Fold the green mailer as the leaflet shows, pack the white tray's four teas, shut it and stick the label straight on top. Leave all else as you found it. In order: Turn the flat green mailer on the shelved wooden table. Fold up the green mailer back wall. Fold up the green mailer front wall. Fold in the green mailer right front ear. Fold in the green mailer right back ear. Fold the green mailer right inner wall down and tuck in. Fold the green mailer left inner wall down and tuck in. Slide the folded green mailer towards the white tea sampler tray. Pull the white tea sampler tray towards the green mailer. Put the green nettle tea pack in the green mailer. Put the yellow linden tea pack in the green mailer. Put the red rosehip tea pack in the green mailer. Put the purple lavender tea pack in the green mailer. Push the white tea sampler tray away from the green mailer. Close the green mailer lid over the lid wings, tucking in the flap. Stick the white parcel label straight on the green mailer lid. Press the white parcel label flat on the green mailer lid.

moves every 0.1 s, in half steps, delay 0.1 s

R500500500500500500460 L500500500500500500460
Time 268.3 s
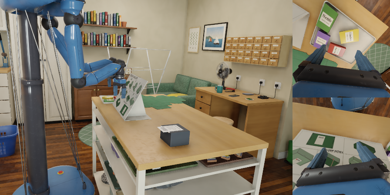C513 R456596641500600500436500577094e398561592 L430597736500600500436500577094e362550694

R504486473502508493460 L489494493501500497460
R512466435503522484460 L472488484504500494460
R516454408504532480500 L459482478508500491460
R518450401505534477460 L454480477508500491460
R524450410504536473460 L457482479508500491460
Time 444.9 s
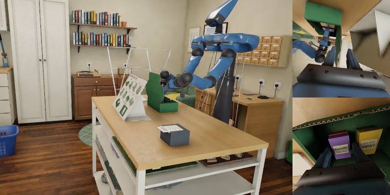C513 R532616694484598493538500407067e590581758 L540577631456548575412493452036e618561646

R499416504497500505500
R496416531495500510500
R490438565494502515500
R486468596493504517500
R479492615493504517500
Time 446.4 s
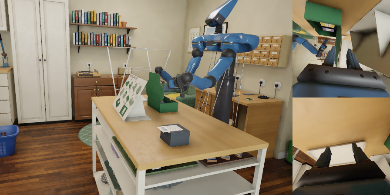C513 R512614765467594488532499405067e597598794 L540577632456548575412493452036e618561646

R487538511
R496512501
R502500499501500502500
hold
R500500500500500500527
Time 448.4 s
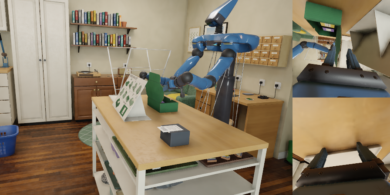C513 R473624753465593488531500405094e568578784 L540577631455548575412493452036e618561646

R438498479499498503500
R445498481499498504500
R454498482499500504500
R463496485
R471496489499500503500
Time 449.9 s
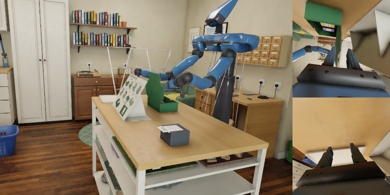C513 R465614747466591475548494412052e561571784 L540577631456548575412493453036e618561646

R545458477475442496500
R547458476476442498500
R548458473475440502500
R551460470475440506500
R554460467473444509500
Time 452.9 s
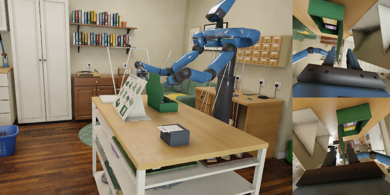C513 R504577721532553421593500537035e561561787 L539572633462551577410497457036e615547646

R511516469 L487536536499506496500
R513516470 L485526543
R515516470 L485522543
R514514472 L486518539
R507508483 L491512524
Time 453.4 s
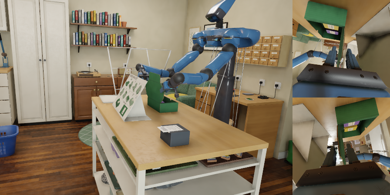C513 R508583711532553421593500537035e564563782 L535583644468553579407500462033e612551653

L496504508
hold
hold
R502498499
hold
hold
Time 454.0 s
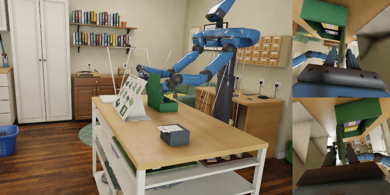C513 R508584709532553421593500537035e564563782 L534584646468553579407500462033e612552653

L500498500
R502498499
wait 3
R500500500500500500475 L501498502500500500476
hold
L502500499
hold
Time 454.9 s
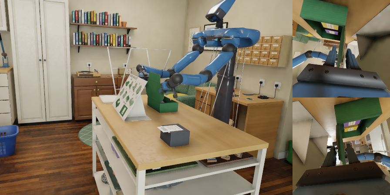C513 R508584709532553421593500537029e564563782 L534584646468553579407500462025e612552653

hold
hold
R503500501500510500500 L501500502500490500500
R505500503500526500500 L503500503500472500500
R509500503500538500500 L508500504500460500500
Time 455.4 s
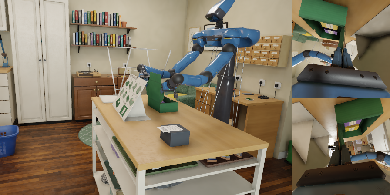C513 R508584709524553419596500528009e569568783 L534584646460553575412500453009e616559656

R511498503500546500500 L511498507500454500500
R513498500500552500500 L511498509500448500500
R514498497498554501497 L510498509500446500500
R514498497498556501500 L510498511503446501500
R514500497500556500500 L508500512503444501500
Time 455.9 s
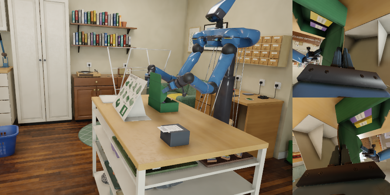C513 R511584710487553416599500485010e585581787 L536584647433554551439500420009e630576667

R513500496500554500508 L504500513500444500500
R511500494500554500500 L504500513500446500500
R510500492500556500500 L503500514501446502500
R510502492500556500500 L501502515501446502500
R511502490500554500500 L501502515500446500500
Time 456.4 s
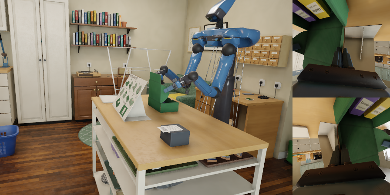C513 R515584709447553434577500437008e603589788 L538583651416553510488499401009e644588685

R509502489500554500500 L498502513502444499500
R508502487500554500500 L496502514500444500500
R506502487500556500500 L496502514500446500500
R504502488502554499500 L496502512500448500500
R503500491502534499500 L496500508500466500500
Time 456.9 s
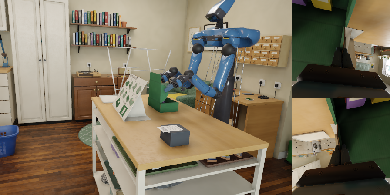C513 R517583706420553473531500405008e608588778 L538584655424553463544500410009e649592698

R501500496500510500500 L497500503500490500500
R498502501500478500500 L499502496500520500500
R496502506502452499500 L500502494500546500500
R495502510502442499500 L501502491500558500500
R492500509500440500500 L500502487500560500500
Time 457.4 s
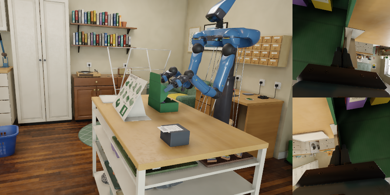C513 R517584707428554455553500415008e608589784 L538584654417553482521500402008e649592695

R490500508498440501500 L499500485500560500500
R490500508498440501500 L499500485500560500500
R493500504500462500500 L499498492500540500500
R498498501500486500500
hold
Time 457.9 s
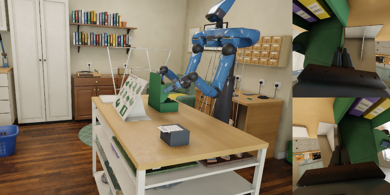C513 R514584708451553431582500443008e603589788 L538584651417553516481500402008e644588685

hold
R501500502
R499502503500498500500 L502500499500502500500
R495502504500476500500 L498502494500524500500
R492502507500456500500 L497500491500544500500
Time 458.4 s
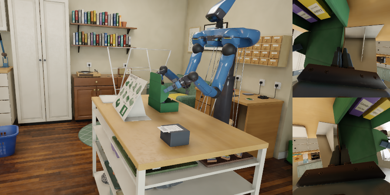C513 R515584709457553427586500450008e601588788 L538584651418553522473500404008e642587683

R491500505500468500500 L497498491500534500500
hold
hold
hold
hold
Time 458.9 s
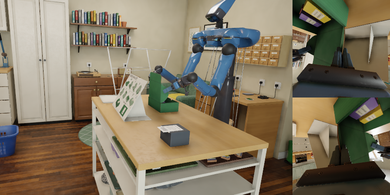C513 R514584709468553421593500463008e597587788 L538584649423553534459500409008e638584678

hold
R499500503
R499502503
hold
hold
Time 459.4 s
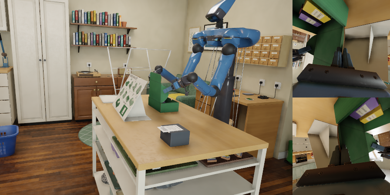C513 R513584710468553421593500462008e597587789 L538584649422553534459500409008e638584678

R500500500500500500532 L500500500500500500532
hold
hold
hold
hold
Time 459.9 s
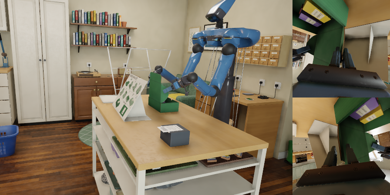C513 R513584710468553421593500462038e597587789 L538584649422553534459500409021e638584678

hold
hold
hold
R508492516 L517492494
R523480545 L546478485
R528474558500496500500 L558472476500508500500
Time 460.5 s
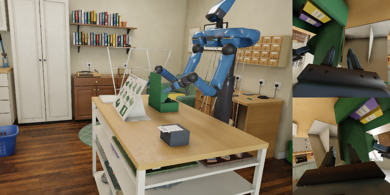C513 R514583712468553421593500462040e599588791 L540583648422553534459500409040e640585677

R521476556500486500500 L547476471500520500500
R501484542500472500500 L523486469500532500500
R480498522502460499500 L496498470500542500500
R466504505502452499500 L476504472499548498500
R460502494499450498500 L467504477499548498500
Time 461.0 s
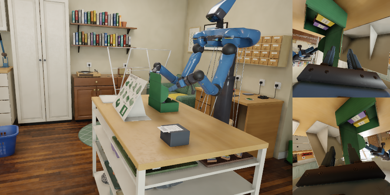C513 R517579724483553417598501481040e593586793 L548578642432553551440499420040e636579667

R463500491499454498500 L468500486500544500500
R469496489500460500500 L471496489500540500500
R473496490501464502500 L474496492499536498500
R483498493501478502500 L484498495499522498500
R495498497500492500500
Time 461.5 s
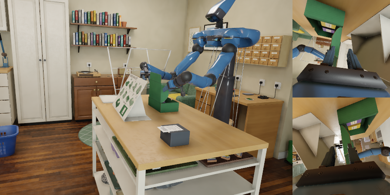C513 R506579721521553418597500525040e568569789 L539578637461553575411500454040e617553650

hold
hold
hold
hold
L498502501
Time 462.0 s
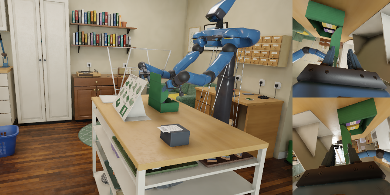C513 R506579721523553418596500527040e567568788 L539579637461553575411500454040e617553650

L498502501
R500500500
hold
hold
R508502478500492500500 L492502522500508500500
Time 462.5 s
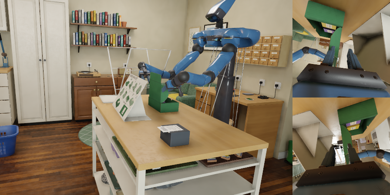C513 R506579720522553418596500527040e567568788 L539579637461553575411500454040e617553650

R514506459500484500500 L484506541500516500500
R519508456500486500500 L484510547500514500500
R526510458500490500500 L491510547500508500500
R531508460 L498508549
R532506462 L499506549
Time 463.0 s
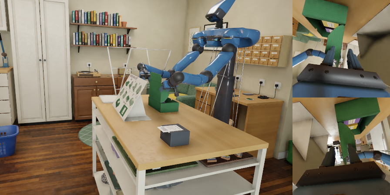C513 R511581710531553421593500537040e567566782 L535581648469553579407500463040e614556656

R525506462 L494506546
R520508464 L488508540
R511506475 L489506525
hold
L501500502
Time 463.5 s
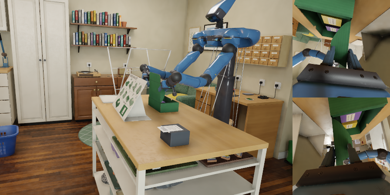C513 R516583702531553421593500537041e570568780 L534583657469553579407500463041e614560660

hold
R500498500500500500466 L500500500500500500466
R497500497 L496500499
R492500496 L492500496
R492500494 L491500497
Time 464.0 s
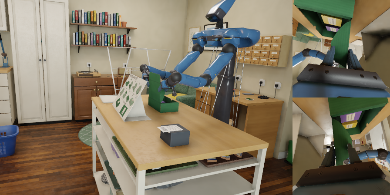C513 R516583702531553421593500537035e569567779 L533583657469553579407500463041e614559660

R494500496 L491498497
R497500497
hold
hold
hold
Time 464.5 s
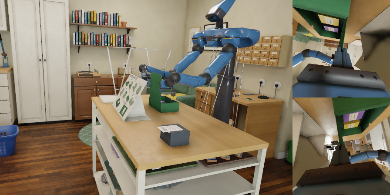C513 R514583701531553421593500537005e568566779 L532583656469553579407500463005e613558659

hold
R514500504495502516500 L512502504495500516500
R527502510489502531500 L527502510489500531500
R534506512486500534500 L534504512486500534500
R531508511487500536500 L532508513487500536500
R529512511487500536500 L527510512487500536500
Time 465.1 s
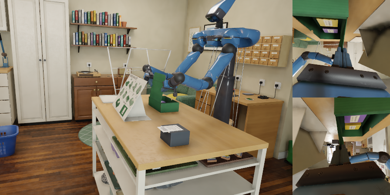C513 R519583703522552417591519536005e577574782 L536583658460552575409481464005e620568664

R528514509486500534500 L527514510486500534500
R527516510486500534500 L527516510486500534500
R527518510486502534500 L525518511489500535500
R524522509487502536500 L524520509489500535500
R523524507487500536500 L522522509486500534500
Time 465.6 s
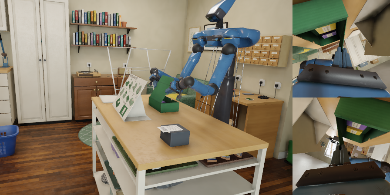C513 R527587706503544410577556530005e596587790 L545587661442544569423444470005e637583674

R522526508488500534500 L522524508486498534500
R519524506487500532500 L517524507488498534500
R511516503492500520500 L510516505494500519500
L503508501497500505500
hold
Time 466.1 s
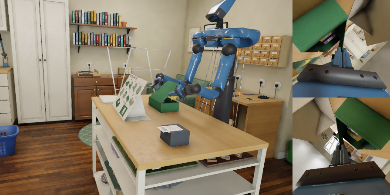C513 R532592708493534406559577523005e607591795 L550592663431534564440423477005e645588681

hold
R499502498500502500509
hold
hold
R497500499
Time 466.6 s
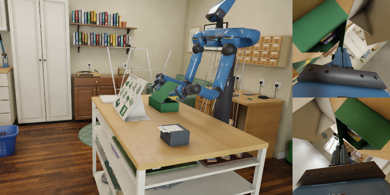C513 R532592708493534406559577523012e607591795 L550592663431534564440423477005e645588681

hold
hold
hold
hold
hold
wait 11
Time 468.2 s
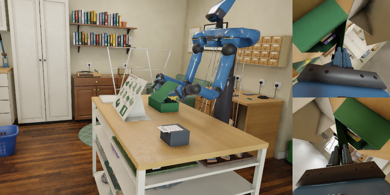C513 R532592708492534406560577523014e607591795 L550592663431534564440423477005e645588681

hold
hold
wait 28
R504492518
R511478551500498500500
R514456561506494500500
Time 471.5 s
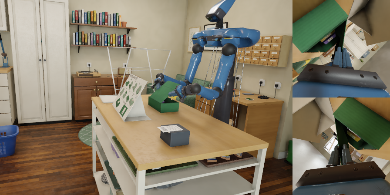C513 R532591711493534406559577523014e608592797 L549592663431534564440423477005e645588681

R511434545516486505500 L500502500
R515428506522480508500
R526440464522480508500
R538458432519482506500
R545476415514488504500
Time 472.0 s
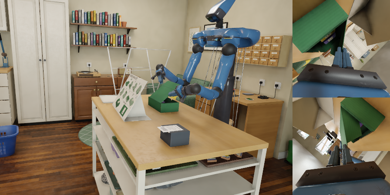C513 R537576715502546411552575541014e600589793 L549592663431534564440423477005e645588681

R550486409509492503500
R551490407508492504500
R551492407508492504500
R552490409508492504500
R550498428507498502500
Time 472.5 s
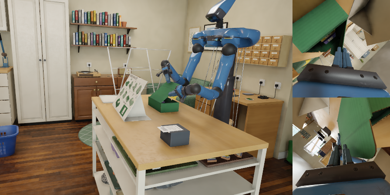C513 R552571688509556418544572554014e597584777 L549592663431534564440423477005e645588681

R546516461504506499500
R540524489501512497500
R530522502501520496500 L502502499
R525524506501524496500 L503500501
R522530508502526493500
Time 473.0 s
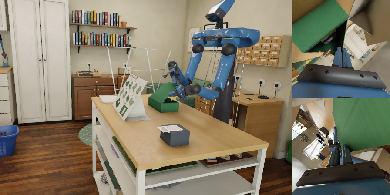C513 R563575681500559419551570551014e607587778 L550592663432534564440423478006e646588681

R518534509502526493500 L500498500501498502500
R515540506502524493500 L499498498501496504500
R508544506502524493500 L497496497501496504500
R501544504504524492500 L497496499501498504500
R496544501504522492500 L497496499501496504500
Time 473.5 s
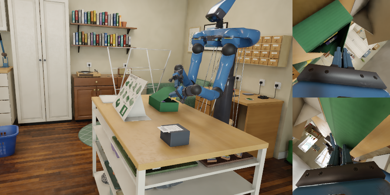C513 R566584682483559421564567536013e615591784 L551593664431534564442421479008e647588682

R493544498504524492500 L499496498501496504500
R491542497504524492500 L499496498501496504500
R489542497502524493500 L497496499503496503500
R484540495503518495500 L500496500503498503500
R477542493504510494500 L503492503503500503500
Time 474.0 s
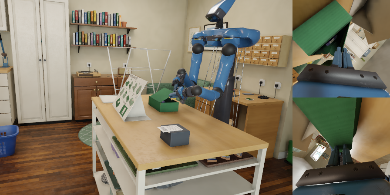C513 R563592681469560426574564521015e618592786 L551595663429532563445419480008e648589683

R477536493 L503490503503500503500
R486528496503500497500 L502490506
hold
hold
hold
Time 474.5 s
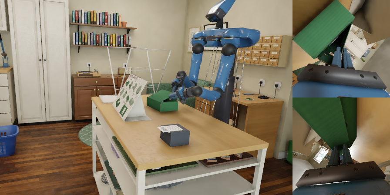C513 R561595680468561427575564520014e617591785 L551595663427532560447417481009e649589684

R497534497 L509498508504506511500
R499546498 L514508510499506523500
R502552499 L515512512496504527500
R504546501 L512512511496504525500
R522524508503500495500 L510504509501504515500
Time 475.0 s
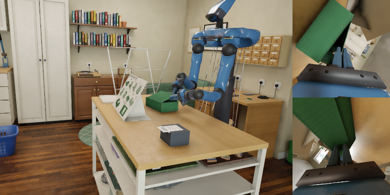C513 R561601681467561428575563520014e619592788 L553599663423524559462409487007e653591687

R535494518504502492500 L505496509
R513458532507514483500 L502496506504504501500
R480434541509526472500
R455432536510532467500
R441444524510534467500
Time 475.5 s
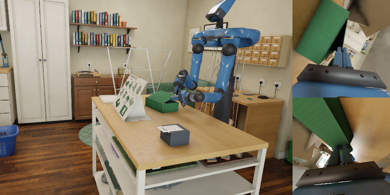C513 R564594687468568434584553514014e618592786 L554599664423520560466407487005e653591687

R429474501509530470500
R427504482509524476500
R450526483507518483500
R476534491505512490500
R491522499
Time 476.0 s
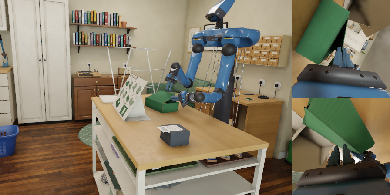C513 R547591687472581449595529493014e605584772 L554599664423520561466407486005e653591687

hold
R498504501500500500500
hold
hold
hold
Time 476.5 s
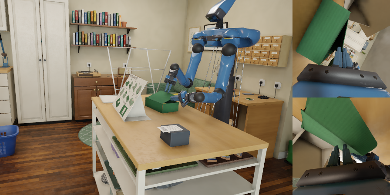C513 R547592686472582449596528492014e604584772 L554599664423520561465407487005e653591687

L500496500
hold
L500496500
hold
hold
L500496500502500499511
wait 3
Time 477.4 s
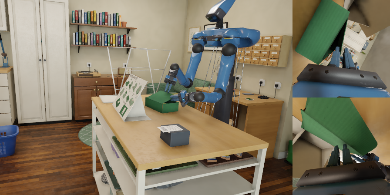C513 R546592686472582449596528492014e604584772 L553599664423520561465407487016e653591687

L513496494
L530492482
R501504502 L542488473
L547486471
L547480470
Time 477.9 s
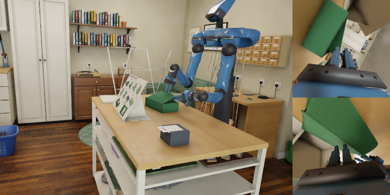C513 R546593686472582449596528492014e604584772 L560597660423520561465407486016e655591687

L544466462503502495500
R499504503500492500500 L533462466503502491500
R495512504500480500500 L516470480503500491500
R494518506500476500500 L503476489503500491500
R498522507500484500500 L499478492503500491500
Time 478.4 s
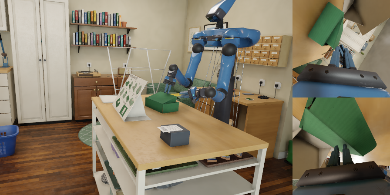C513 R546594687477581447596528502014e604585773 L569589652424523561459410484016e656591683

R502524506500492500500 L499480492504500492500
R506526504 L499480492504500492500
R506528504 L501478491503500491500
R505526503 L501478491503500491500
R505522503 L499478490505500490500
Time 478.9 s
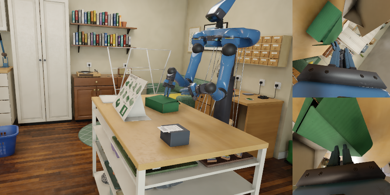C513 R547602688480581446596528507014e605586776 L569582650427528562451415481016e653589678

R505520503 L499478492505500490500
R503494501 L502482493502500493500
R503456501
R500442500
R500468500
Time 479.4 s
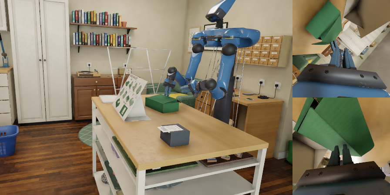C513 R547596689480581446596528507014e604586775 L569579648428531563447418479016e651587675

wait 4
L500500500
hold
L500500500
hold
hold
R500524500500496500500
